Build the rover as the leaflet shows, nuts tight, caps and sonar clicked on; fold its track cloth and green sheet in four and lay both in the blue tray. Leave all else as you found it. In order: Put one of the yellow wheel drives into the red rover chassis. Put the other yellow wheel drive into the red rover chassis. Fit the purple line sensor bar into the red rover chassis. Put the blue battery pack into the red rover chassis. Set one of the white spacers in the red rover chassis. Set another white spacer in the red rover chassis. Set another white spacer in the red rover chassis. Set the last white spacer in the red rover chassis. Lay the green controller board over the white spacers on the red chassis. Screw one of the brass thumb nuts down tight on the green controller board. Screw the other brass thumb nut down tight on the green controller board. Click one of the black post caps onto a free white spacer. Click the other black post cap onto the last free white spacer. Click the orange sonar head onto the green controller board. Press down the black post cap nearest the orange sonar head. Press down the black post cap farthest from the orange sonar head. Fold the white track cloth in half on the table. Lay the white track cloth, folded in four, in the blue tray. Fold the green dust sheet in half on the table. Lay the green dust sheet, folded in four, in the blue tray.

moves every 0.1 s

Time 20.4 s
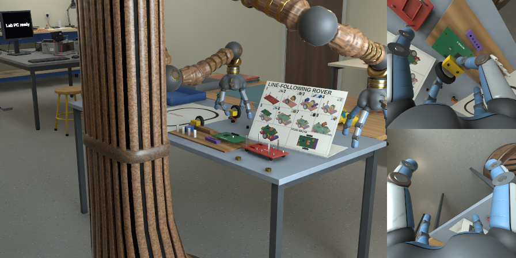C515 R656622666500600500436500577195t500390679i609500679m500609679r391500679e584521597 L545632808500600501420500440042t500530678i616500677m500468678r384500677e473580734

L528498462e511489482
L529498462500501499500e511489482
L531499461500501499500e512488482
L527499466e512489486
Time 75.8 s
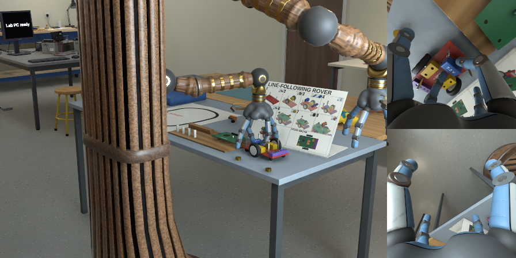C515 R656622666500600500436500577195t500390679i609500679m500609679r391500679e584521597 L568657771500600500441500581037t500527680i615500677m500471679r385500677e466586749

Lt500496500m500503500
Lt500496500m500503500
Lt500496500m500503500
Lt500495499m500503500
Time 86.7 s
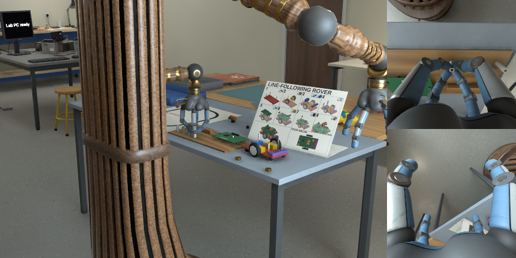C515 R656622666500600500436500577195t500390679i609500679m500609679r391500679e584521597 L500659822500600500400500509014t500518677i516500675m500485675r484500675e401584788

Li510500505m500489505
Lt500498500i500500501m500501501r500500501
Lt500494500i494500500m500506500r506500500
Lt500494499i493500499m500507499r507500499
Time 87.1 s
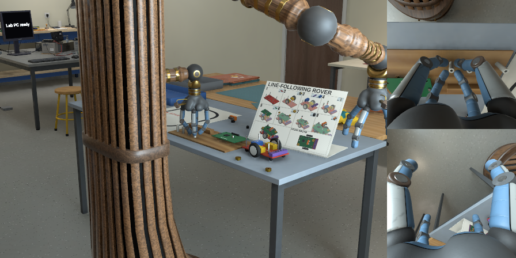C515 R656622666500600500436500577195t500390679i609500679m500609679r391500679e584521597 L499659822500600500400500509023t500521679i522500680m500478680r477500680e400584788

Lt500494500i493500499m500507499r507500499
Lt500494499i493500499m500506499r507500499
Lt500495500i494500500m500506500
Lt500499500i497500500m500501500r505500500
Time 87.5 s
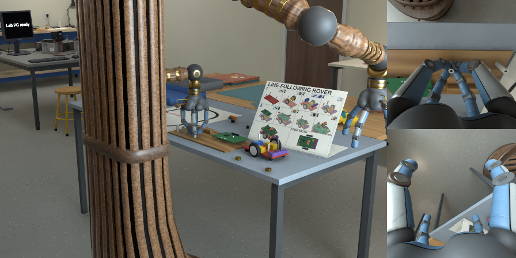C515 R656622666500600500436500577195t500390679i609500679m500609679r391500679e584521597 L499659822500600500400500509011t500515679i516500680m500484680r485500679e400584788

Lt500497498i495500497m500505497r504500497
Lt500492495i489500493m500511493r511500493
Lt500488493i482500489m500518489r516500489
Lt500488493i482500489r517500490
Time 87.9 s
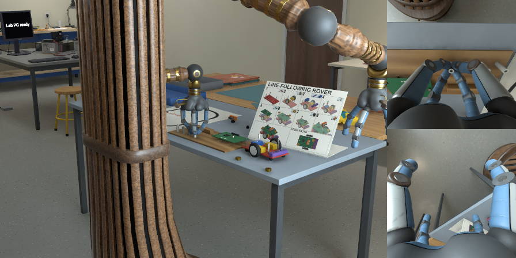C515 R656622666500600500436500577195t500390679i609500679m500609679r391500679e584521597 L499659822500600500400500509009t500514678i514500679m500486679r486500678e400584788

hold
hold
L499490500
L499479499r515502491
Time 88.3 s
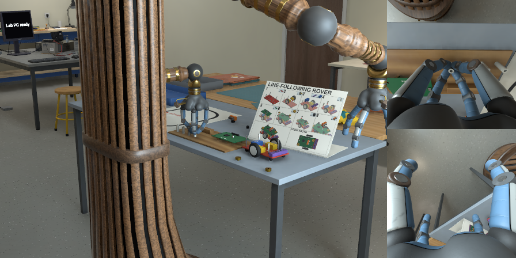C515 R656622666500600500436500577195t500390679i609500679m500609679r391500679e584521597 L499657822500600500400500509007t500513678i514501679m501486678r487499678e400584788

L503473496
L510472491
L521474482
L530478474i482497489m497516490r515503491e532509493
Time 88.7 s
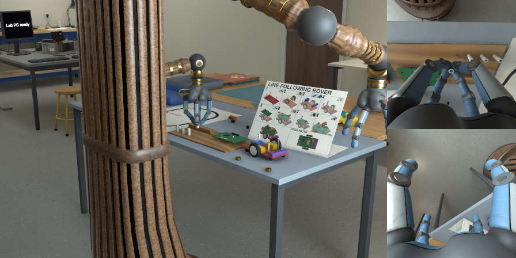C515 R656622666500600500436500577195t500390679i609500679m500609679r391500679e584521597 L504645817501600500400501508007t500514678i514501679m501486678r487499678e405586786

L534484471e535510491
L534489471e536509487
L532492471e535508485
L530493471
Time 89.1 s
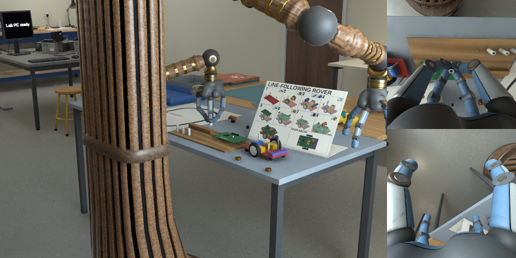C515 R656622666500600500436500577195t500390679i609500679m500609679r391500679e584521597 L520640804500600500400500508007t500514678i514501679m501486678r487499678e420589781

L530495471
L531495470
L532496470
L532497471
